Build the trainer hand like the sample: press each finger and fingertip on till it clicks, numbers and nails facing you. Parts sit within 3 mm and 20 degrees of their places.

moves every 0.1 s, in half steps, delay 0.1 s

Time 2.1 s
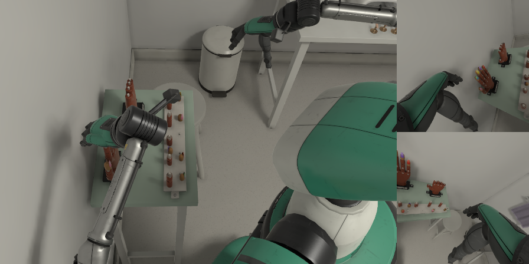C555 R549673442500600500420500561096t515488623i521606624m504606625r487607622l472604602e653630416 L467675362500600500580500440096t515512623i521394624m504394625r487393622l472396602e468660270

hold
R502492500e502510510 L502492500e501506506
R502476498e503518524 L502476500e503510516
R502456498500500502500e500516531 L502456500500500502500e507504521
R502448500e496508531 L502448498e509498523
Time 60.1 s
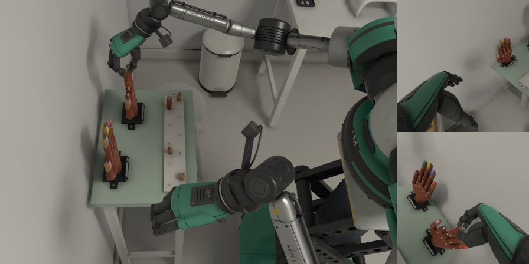C555 R462700447497600503408499461009t515536624i524558625m506561625r490543556l478542551e565672457 L507662318499600500600501494096t515512623i521394624m504394625r487393622l472396602e571660256

R500514500
R500514500
R502510500
R500504500
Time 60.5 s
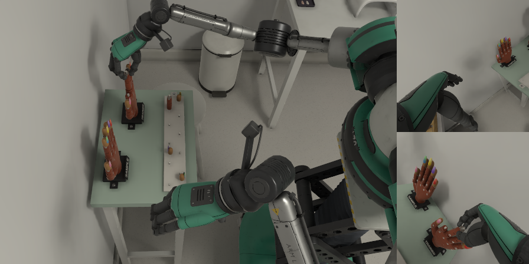C555 R462703447497600503408499461009t515536624i524558625m506561625r490543556l478542551e566673457 L507662318499600500600501494096t515512623i521394624m504394625r487393622l472396602e571660256

hold
R500500500
hold
hold
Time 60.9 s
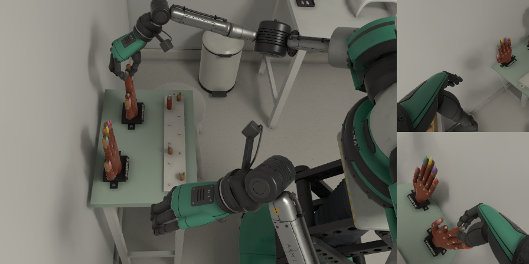C555 R462703447497600503408499461009t515536624i524558625m506561625r490543556l478542551e566673457 L507662318499600500600501494096t515512623i521394624m504394625r487393622l472396602e571660256

R500508502t501514495i498493498m500492497
R502518502t501518494i498491497m500491496
R502526502t501519493i498490497m500490496
R502534502t502522491i498489496m500488495
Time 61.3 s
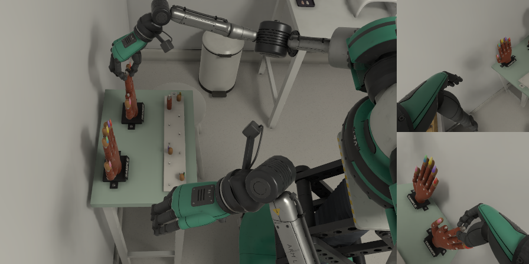C555 R462704447496600503408497461008t515536624i524558625m506560625r490543556l478542551e566674457 L508662318499600500600501494096t515512623i521394624m504394625r487393622l472396602e571660256

R501540504t502524490i498488496m500487495
R501544504t503526489i498488495e505508503
hold
R500542502
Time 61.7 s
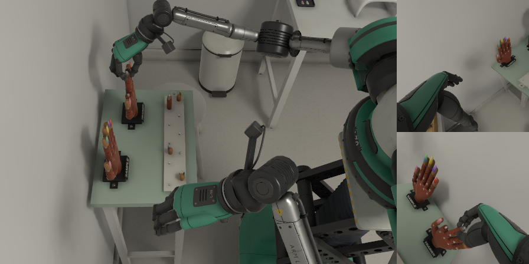C555 R462704447494600503408496461007t515536624i524556624m506561625r490543556l478542551e567674458 L508662318499600500600501494096t515512623i521394624m504394625r487393622l472396602e571660256

hold
hold
R500518502t502520492i498492497m500490496
R500498500t501507498i499497499m500496499
R498496500t500499500i500500499m500499500
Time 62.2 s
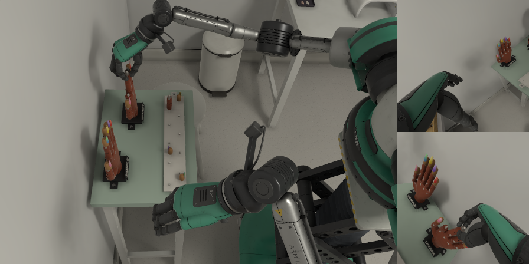C555 R462704447496600503408498461008t515536624i525557625m506561625r490543556l478542551e566673458 L508662318499600500600501494096t515512623i521394624m504394625r487393622l472396602e571660256

R500492500t500498500i500501500m500501500
R502476500500502500500t499499500i500502500m500502500
R506458501502504500500t499499500i500502500m500503500
R524444507504512499500t500494500i500506500m500506500r500499501l500499501
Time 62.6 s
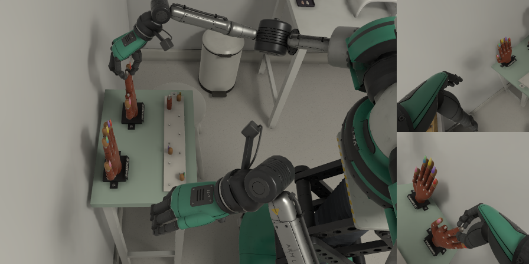C555 R462699447497600504408499462012t515534624i525559625m506563625r490543556l478542551e566672458 L507662318499600500600501494096t515512623i521394624m504394625r487393622l472396602e571660256

R546450513506518501500t500492500i500509500m500507500r500499502l500500503
R568486520504522501500t500493500i499508501m500504500r500498506l501498505
R579528524504522501500t500496500r500499504l501499503
R583558527506524499500r500497504l501498505
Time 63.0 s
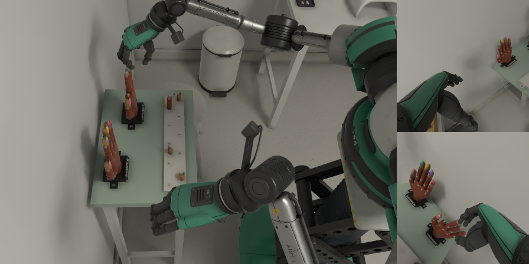C555 R474696451497600508403499475028t515526624i524568625m506569625r490541561l478540555e576676468 L507662318499600500600501494096t515512623i521394624m504394625r487393622l472396602e571660256

R579566524506524499500r500498503
R572574521506522499500r500499503e577524543
R561580518506522499500l500500502e569518534
R546588513506522499500r500500502
